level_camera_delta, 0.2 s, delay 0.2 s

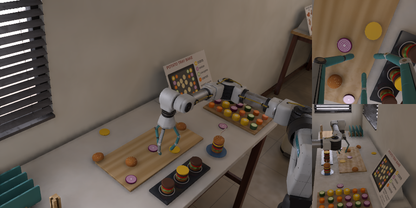R 130 1036 1208, 0 100 -1, 59 -1 -81, 63, tips 0 -38 199, 33 19 199, -33 19 199. Base. Camera 1113, 5 54 84, 100 -9 0

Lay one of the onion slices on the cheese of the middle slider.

R455524564501500501501t500500500i500500500m500500500 B500500500
